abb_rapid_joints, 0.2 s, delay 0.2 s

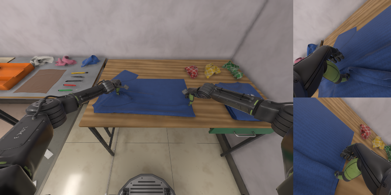R joints 70 47 -94 78 50 -42 52, 604 -288 811, 0 0 -100, 100 -1 0, 50, tips 15 14 124, 21 79 126, 4 79 125, -13 80 122, -27 81 110. L joints 67 25 -90 52 33 -32 61, 710 206 806, 23 1 -97, -97 0 -23, 50, tips 15 -14 124, 21 -80 126, 4 -79 126, -13 -80 122, -28 -81 109. Torso joints 434. Base. Head 0 48. Camera 102 -1 1401, 67 0 -75, 0 -100 0
T_ROB_R: MoveAbsJ [70.1,46.7,-93.5,77.9,49.6,-41.7,52.2], vmax, fine, tool0;
T_ROB_R: g_MoveTo 50.1;
T_ROB_R: Set_thumb [15.2,14.0,124.2];
T_ROB_R: Set_index [20.7,79.0,125.5];
T_ROB_R: Set_middle [3.7,79.2,124.9];
T_ROB_R: Set_ring [-12.8,79.9,121.8];
T_ROB_R: Set_little [-27.5,81.5,109.6];
T_ROB_L: MoveAbsJ [67.5,25.1,-90.5,52.4,33.1,-32.0,60.7], vmax, fine, tool0;
T_ROB_L: g_MoveTo 50.4;
T_ROB_L: Set_thumb [15.0,-14.1,124.3];
T_ROB_L: Set_index [21.4,-79.8,125.8];
T_ROB_L: Set_middle [4.2,-79.4,125.8];
T_ROB_L: Set_ring [-12.7,-79.9,122.0];
T_ROB_L: Set_little [-27.8,-81.4,108.8];
Set_torso [433.8];
Set_base [0.0,0.0,0.0];
Set_head [0.0,48.1];

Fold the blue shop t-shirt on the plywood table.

T_ROB_R: MoveAbsJ [71.4,43.7,-93.0,72.3,53.7,-41.4,47.4], vmax, fine, tool0;
T_ROB_R: g_MoveTo 50.4;
T_ROB_R: Set_thumb [15.0,13.5,124.1];
T_ROB_R: Set_index [20.7,79.5,125.2];
T_ROB_R: Set_middle [3.7,79.3,124.8];
T_ROB_R: Set_ring [-12.7,79.9,121.7];
T_ROB_R: Set_little [-27.4,81.5,109.6];
T_ROB_L: MoveAbsJ [64.5,22.0,-86.7,45.5,19.4,-25.7,68.5], vmax, fine, tool0;
T_ROB_L: g_MoveTo 48.9;
T_ROB_L: Set_thumb [15.5,-15.3,124.4];
T_ROB_L: Set_index [21.4,-79.9,125.7];
T_ROB_L: Set_middle [4.3,-79.3,125.8];
T_ROB_L: Set_ring [-12.6,-80.0,121.9];
T_ROB_L: Set_little [-27.7,-81.4,108.8];
Set_base [-0.1,0.0,0.0];
Set_head [0.1,48.0];
